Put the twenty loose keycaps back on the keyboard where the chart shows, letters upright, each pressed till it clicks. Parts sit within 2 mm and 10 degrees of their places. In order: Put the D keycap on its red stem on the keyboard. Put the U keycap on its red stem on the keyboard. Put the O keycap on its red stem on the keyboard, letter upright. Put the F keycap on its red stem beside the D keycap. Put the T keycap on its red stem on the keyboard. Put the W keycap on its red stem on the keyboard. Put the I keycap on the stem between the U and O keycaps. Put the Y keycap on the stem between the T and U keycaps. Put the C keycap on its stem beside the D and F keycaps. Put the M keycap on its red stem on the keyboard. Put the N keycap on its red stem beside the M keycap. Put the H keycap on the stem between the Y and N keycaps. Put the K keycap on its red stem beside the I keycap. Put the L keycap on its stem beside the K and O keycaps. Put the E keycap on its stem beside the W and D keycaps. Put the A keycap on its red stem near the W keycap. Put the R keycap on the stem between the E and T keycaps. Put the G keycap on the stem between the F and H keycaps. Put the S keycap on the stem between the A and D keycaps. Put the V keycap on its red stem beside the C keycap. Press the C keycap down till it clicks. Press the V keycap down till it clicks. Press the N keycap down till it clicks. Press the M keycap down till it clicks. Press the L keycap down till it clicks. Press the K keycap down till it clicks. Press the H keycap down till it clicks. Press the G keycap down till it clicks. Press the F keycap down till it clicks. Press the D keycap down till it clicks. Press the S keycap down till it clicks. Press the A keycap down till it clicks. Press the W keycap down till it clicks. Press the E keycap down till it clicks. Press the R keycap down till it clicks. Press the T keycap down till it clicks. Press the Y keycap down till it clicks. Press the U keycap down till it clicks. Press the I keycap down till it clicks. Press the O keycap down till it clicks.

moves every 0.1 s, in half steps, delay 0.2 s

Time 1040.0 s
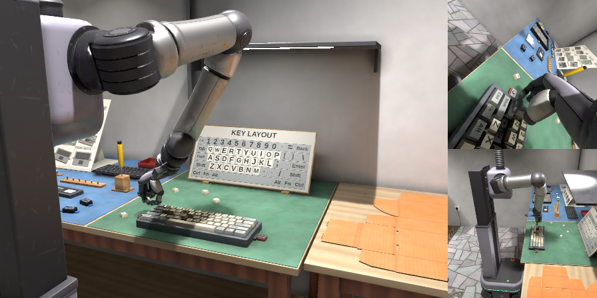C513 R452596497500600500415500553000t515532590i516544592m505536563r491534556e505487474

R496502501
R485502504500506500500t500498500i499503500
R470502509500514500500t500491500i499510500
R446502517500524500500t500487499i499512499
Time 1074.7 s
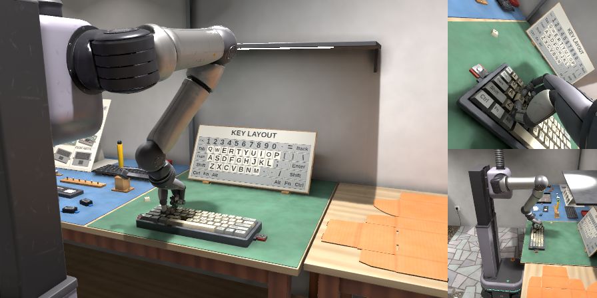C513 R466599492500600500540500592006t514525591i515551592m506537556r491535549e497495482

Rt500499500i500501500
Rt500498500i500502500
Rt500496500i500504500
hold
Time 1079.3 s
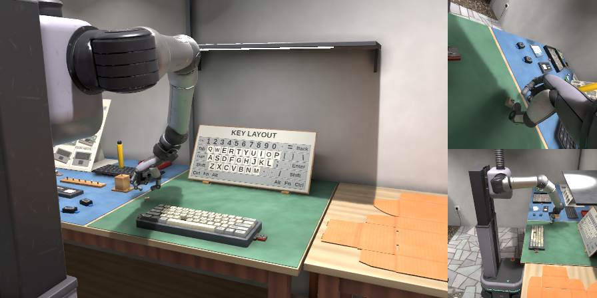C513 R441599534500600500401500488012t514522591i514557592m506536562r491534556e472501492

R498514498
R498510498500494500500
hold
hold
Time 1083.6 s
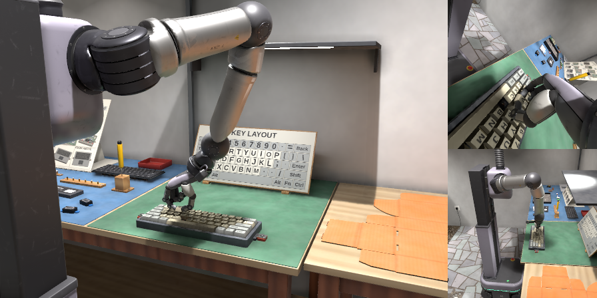C513 R473596485500600501407500536006t514525591i515550592m506536556r491535550e518486459

R500508498e503504496
hold
hold
hold
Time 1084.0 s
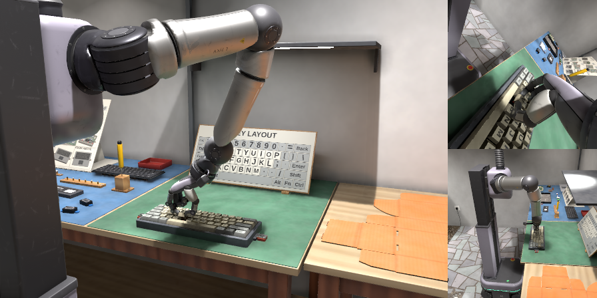C513 R475598483500600500408500538006t514525591i515550592m506536556r491535550e519487457

hold
R498506500
R498510500500502500500
R498512500
R498510500
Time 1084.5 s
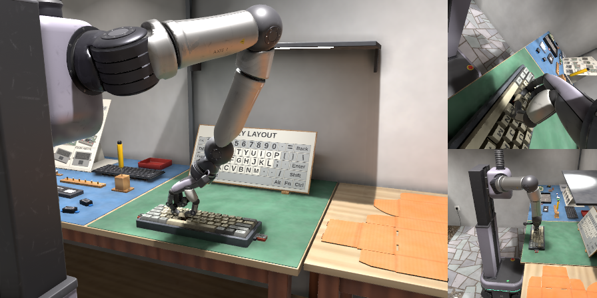C513 R475598483500600500408500538006t514525591i515550592m506536556r491535550e519487457

hold
R498506500t501503499i500498499
Rt500501500i500499500
Rt500499500i500501500
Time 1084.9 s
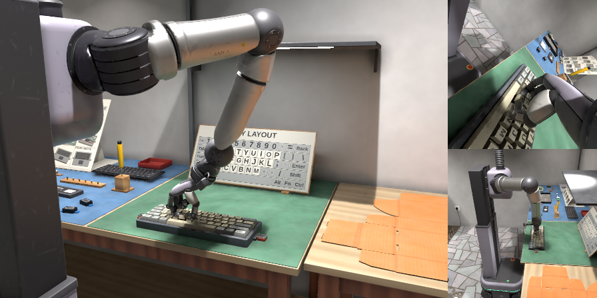C513 R475599483500600500408500539006t514525591i515550592m506536556r491535550e520489457

Rt500498500i500502500
Rt500496501i500504500
Rt499497500
Rt500499499
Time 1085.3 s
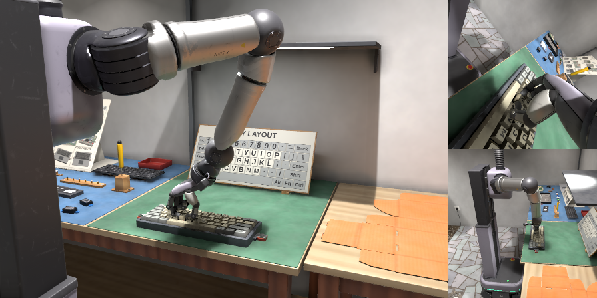C513 R475600483500600500408500539007t514524591i515551592m506536556r491535550e520489457

Rt500501499i499502500
hold
hold
hold
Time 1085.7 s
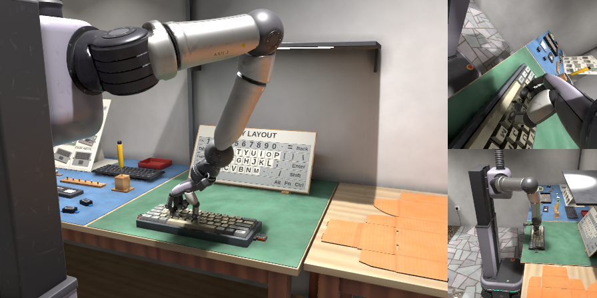C513 R475600483500600500408500539011t514522591i515554592m506536556r491535550e520489457

R498500500i499501501
R498494500
R498490500
R494486501i500502500m500500501r500500501
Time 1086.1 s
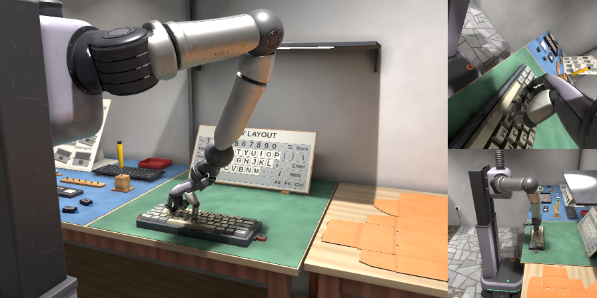C513 R475599483500600500408500539010t514523591i514555592m506536556r491535550e520489457

R489484502i500501499m500500503r500499503
R483478505t500501500i500500499m500500504r500499504
R478474509m500500504r500499504
R478474509
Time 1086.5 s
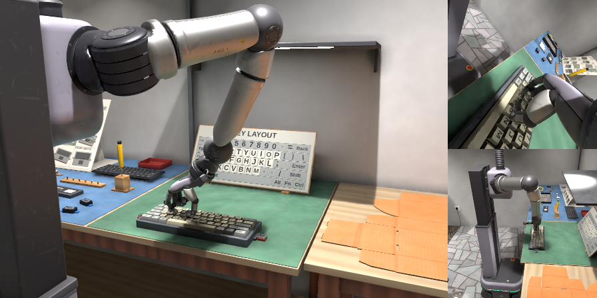C513 R474597483500600500408500539011t514523591i514556592m506536558r491534552e520487456

R483478507m500500502
hold
R494494501r500500501
hold
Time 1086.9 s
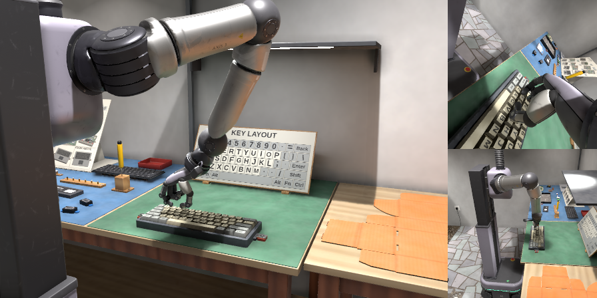C513 R471592484500600500408500539010t514523591i514556592m506536562r491534555e518483457

hold
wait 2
Rt510504502i500507503m499500505r500500501
Rt530519500i500528507m498508526r500499513
Rt539535490i501548501m497544543r498521540
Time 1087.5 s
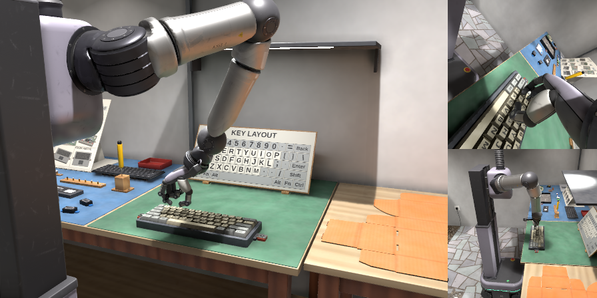C513 R471592484500600500408500539010t515524591i514556592m506536562r491534556e518482457

Rt531546478i505555487m498581526r495564540
Rt508548470i507538483m500581500r494583516
Rt493535477i507517487r496567491
Rt491518487i504502498r499531484
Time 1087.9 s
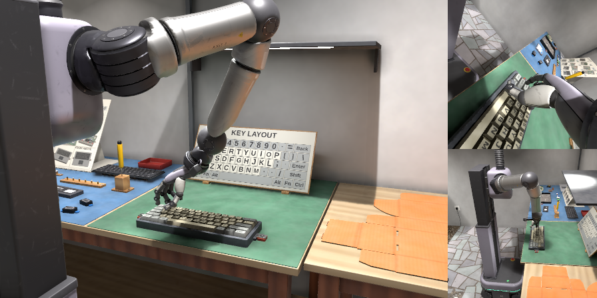C513 R471592484500600500408500539023t554553585i515602595m502574606r489551595e518482457

Rt494503500i499493507m500501499
Rt497487509i493469520m499469515r501484509
Rt490475512i492442521m500428505r503441511
Rt480465507i496434512m502421475r505420483
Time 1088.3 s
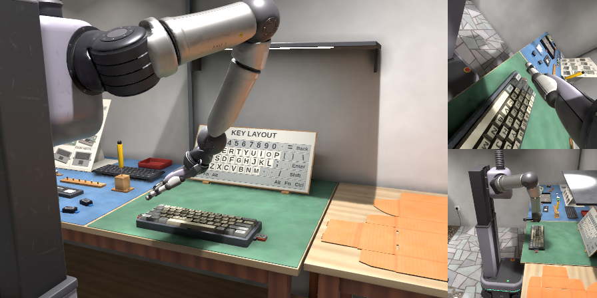C513 R471592484500600500408500539020t549585564i520614589m504623591r486617587e518482457

Rt473464498i499455502m502445461r505437461
Rt480473497m502480469r503472459
Rt489485496i500496499
Rt494496496i501497499m500499494
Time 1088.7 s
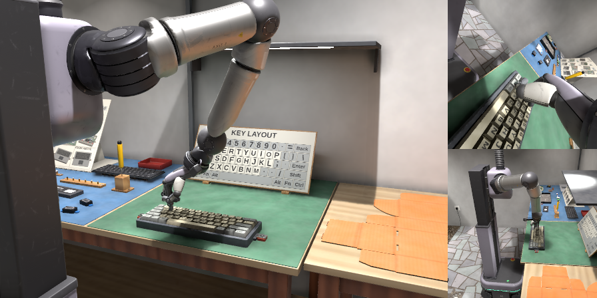C513 R471592484500600500408500539000t531554573i514548607m504541577r491538578e518482457

R498504502t498498498r500500497
R501520504t498498498
R503536505i500498500
R505542505
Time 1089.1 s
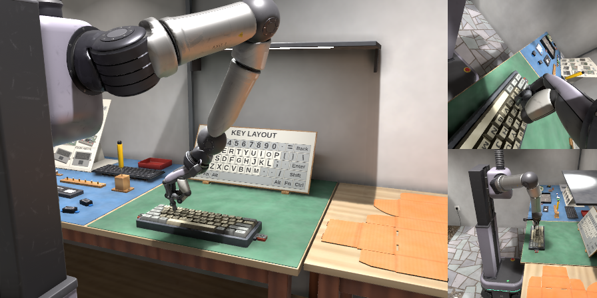C513 R471592484500600500408500539000t519539569i515541605m505537563r492534556e518483457

R502538502
R500524502
hold
R504506499i499504502
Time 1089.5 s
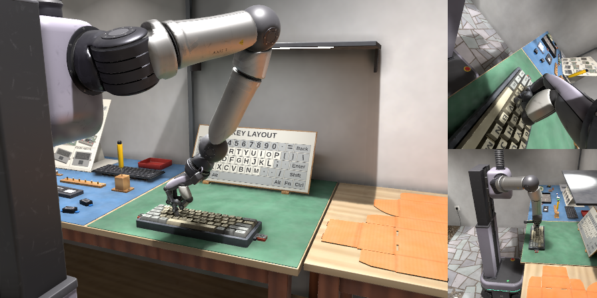C513 R471597485500600500408499539000t518537568i515538604m505537563r492534555e519487458

R509492497i499505502
R522488491i499503501
R532490489i499503501
R526498488i500501500
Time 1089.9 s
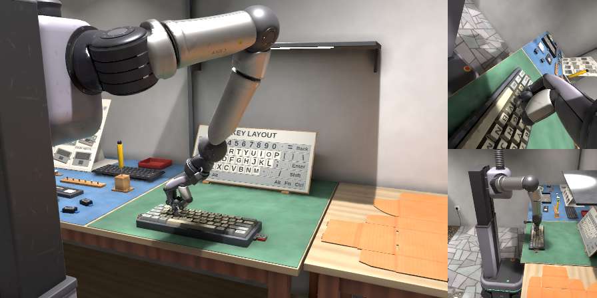C513 R472596485500600500408500539000t518537568i514540605m505537563r492534555e518486458

R515510492i500499500
R505522497
R500526500
R500524500
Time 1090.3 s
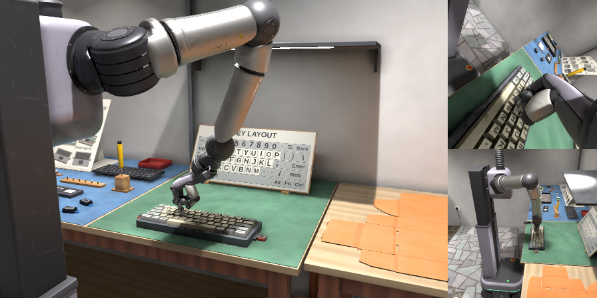C513 R476596483500600500408500539000t518537568i514541605m505537563r492534555e518485458

R502520498
R505506497
R509494495i499504501e499484494
R524488490i499504501e500476488
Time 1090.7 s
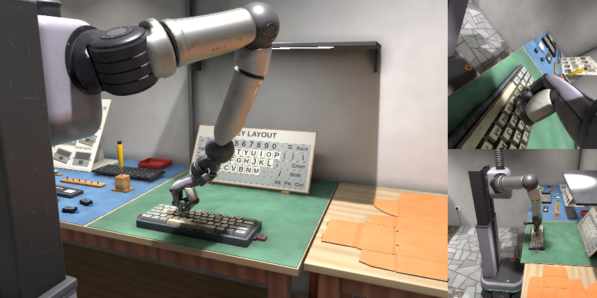C513 R475597484500600501408499539000t518537568i515537603m505537563r492534555e518486458

R537488484
R546492479
R544498481i500499500
R531508487i500499500
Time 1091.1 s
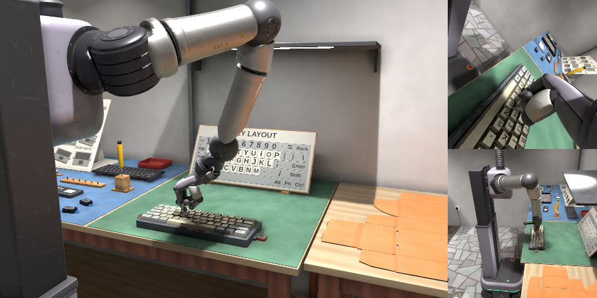C513 R479595482500600500408500539000t518537568i514541605m505537563r492534555e519482456

R515516494
R505522497
R500524500
R500522500
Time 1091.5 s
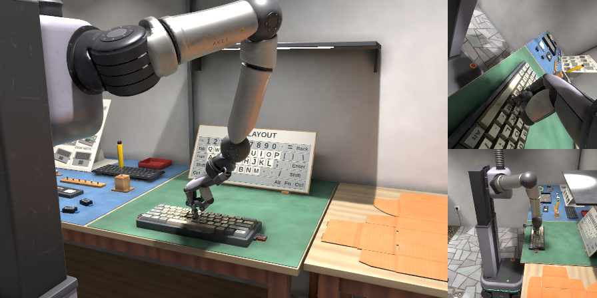C513 R484596480500600500408500539000t518537568i514540605m505537563r492534555e519483455

hold
R504506499i499503501
R509494495i499505502
R522488491
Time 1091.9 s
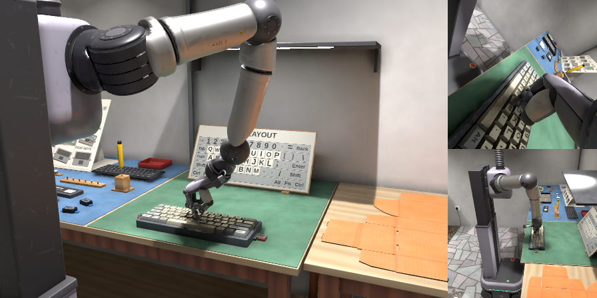C513 R484597480500600501408499539000t518537568i515537603m505537563r492534555e519483456

R531490487i500503501
R526498488i500499500
R515512492
R505522497e509518495
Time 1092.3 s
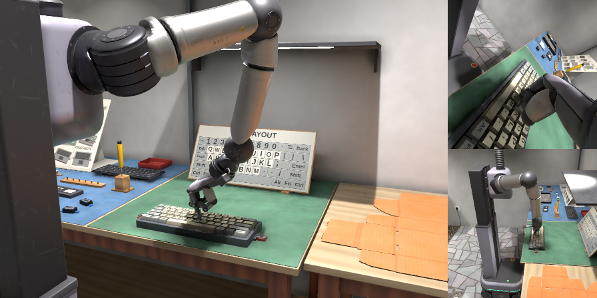C513 R487595479500600500408500539000t518537568i514541605m505537563r492534555e519481455

R500526500
R500522500
R502522498
hold
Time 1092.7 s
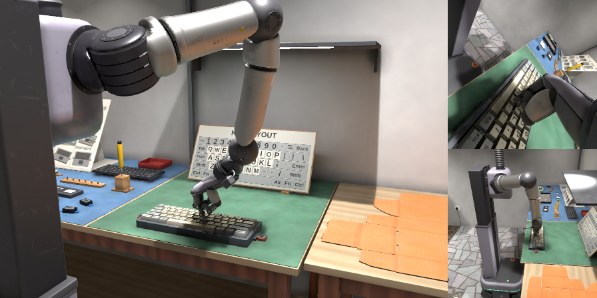C513 R488597478500600501408499539000t518537568i515538604m505537563r492534555e520483455

Ri499505502
hold
Ri499506502
Ri499507502
hold
R505512497i499506502
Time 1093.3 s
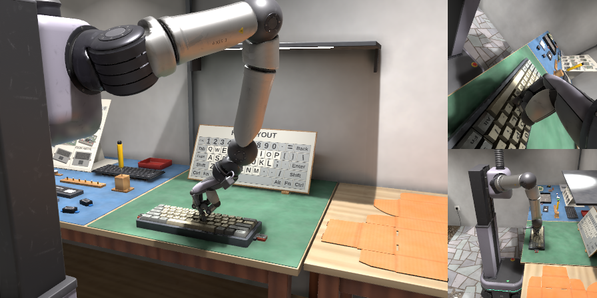C513 R488597478500600501408499539000t518537568i515536603m505537563r492534555e520483455

R503498496
R512490498i499506502
R528488503i499508502
R539488509i499504501
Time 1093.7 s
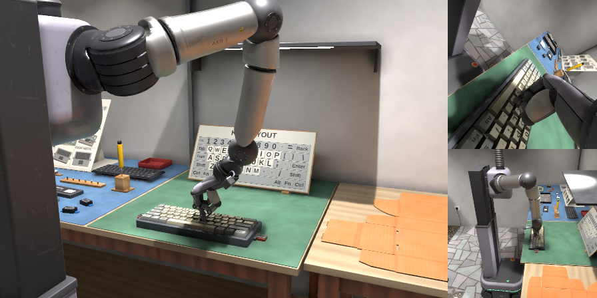C513 R489597478500600500408500539000t518537568i515538604m505537563r492534555e519483454

R543494509i500501500
R537502510i500499500
R523512506
R510520502
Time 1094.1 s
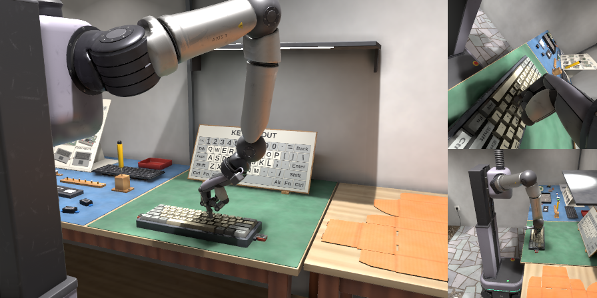C513 R494595479500600500408500539000t518537568i514541605m505537563r492534555e518480455

R502526500
R498524500
hold
R502514498
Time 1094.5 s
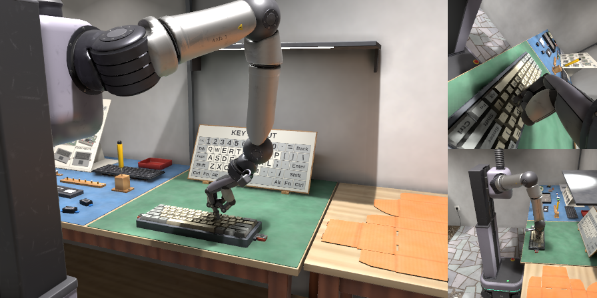C513 R497597480500600501408500539000t518537568i515539604m505537563r492534555e518482457

R505498497e501492492
R494490501i499505502
R476488508
R465492512i500501500
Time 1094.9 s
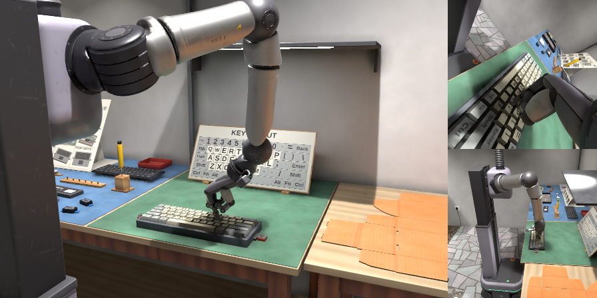C513 R497597480500600500408500539000t518537568i515539604m505537563r492534555e518482456

R472504510
R485518506i500499500
R496526501i500501501
R498524500
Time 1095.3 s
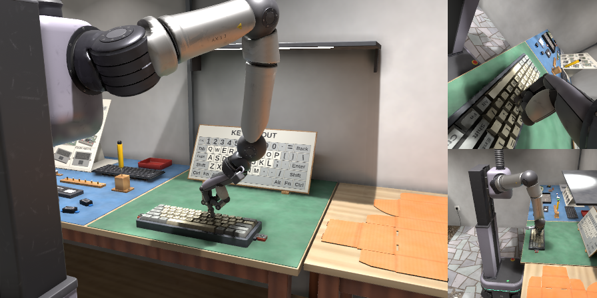C513 R493595481500600500408500539000t518537568i515539604m505537563r492534555e517481457

R500522498
R502512498i499504501
R505498497i499506502
R494490501i499507502
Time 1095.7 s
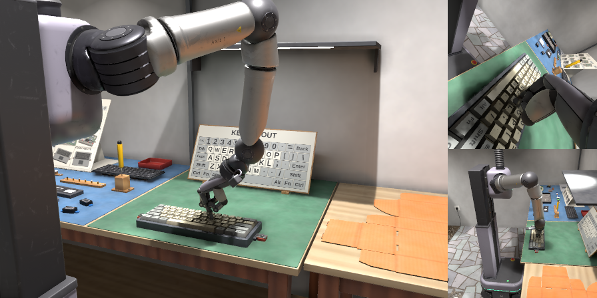C513 R492597482500600501408500539000t518536568i515536603m505537563r492534555e518483457

R472486512i499506502
R454488519i499503501
R448492522i500501500e495496507
R457502515i500499500
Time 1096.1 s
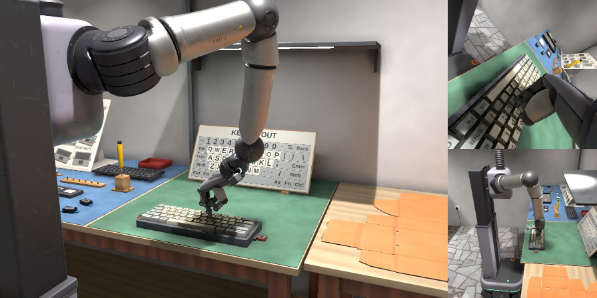C513 R492596482500600500408500539000t518537568i515540604m505537563r492534555e517481458

R474512510
R487520504
R496526501
R498524502
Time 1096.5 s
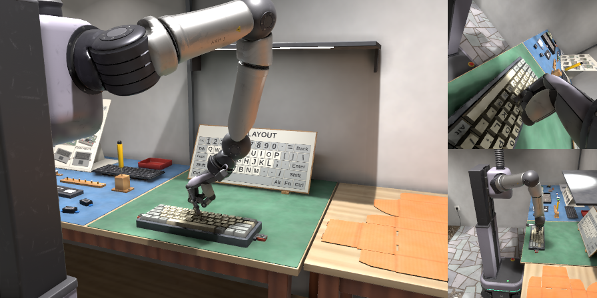C513 R484596485500600500408500539000t518537568i514541605m505537563r492534555e517483459

hold
R502512498
R505498497
R496490499i499505502
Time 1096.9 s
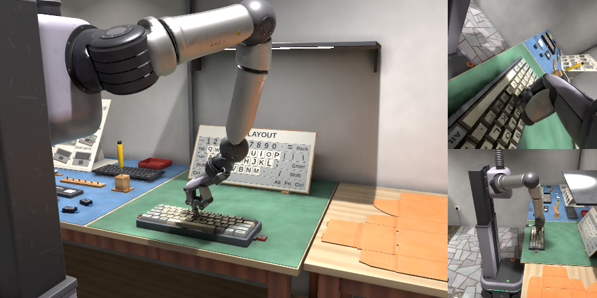C513 R483597485500600501408499539000t518537568i515536603m505537563r492534555e517484460

R478488509
R467492513
R472504510i500499500
R485518504
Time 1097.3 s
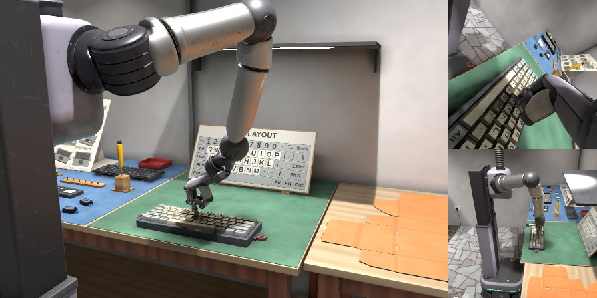C513 R483596486500600500408500539000t518537568i514541605m505537563r492534555e516482460

R496526501
R498524500
hold
R503520496498500500500
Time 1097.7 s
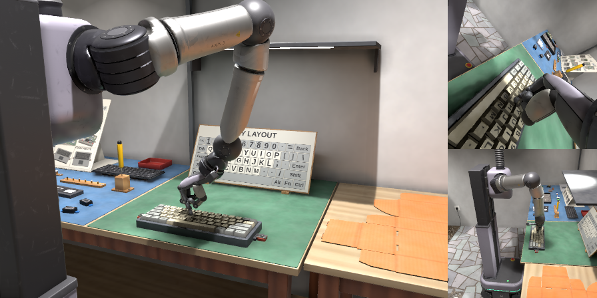C513 R479597487500600500408500539000t518537568i515538604m505537563r492534555e516484461

R505520497i499504502
Ri499505502
Ri499506502
Ri499505502
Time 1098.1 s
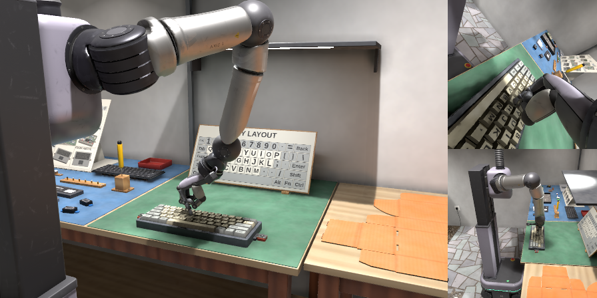C513 R479597487499600500408499539000t518537568i515536603m505537563r492534555e516484461

Ri499506502
R505516495
R505504495i499507502
R503492496
R485488504i499508502e499488494
R468488511i499506502
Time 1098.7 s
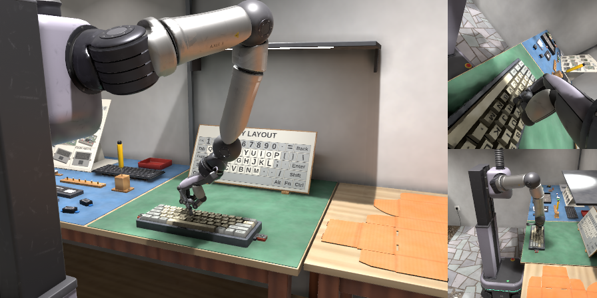C513 R479597487500600500408500539000t518537568i515537604m505537563r492534555e516484461

R467498513i500502501
R481512507i500499500
R491522503
R498526500
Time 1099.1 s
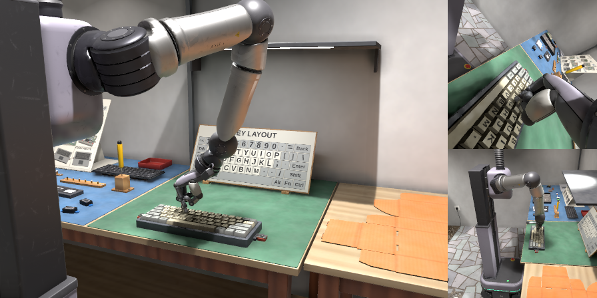C513 R476595488500600500408500539000t518537568i514543605m505537563r492534555e515483461

R500524500
R504520501
R504506499i500502501
R502494498
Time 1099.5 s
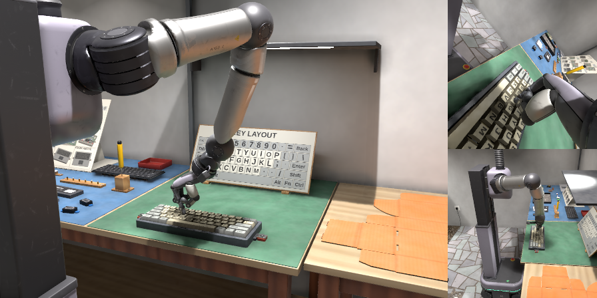C513 R474597489499600500408499539000t518537568i515537604m505537563r492534555e516486462

R487488506i499503501
R470488511i499502501
R468498511i500501500
R481512507
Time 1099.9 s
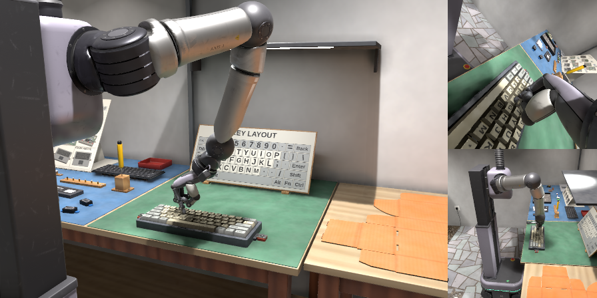C513 R475596489500600500408500539000t518537568i515540604m505537563r492534555e515484462

R493522503
R498526502
R498522500i500501501
R500518500i499502501
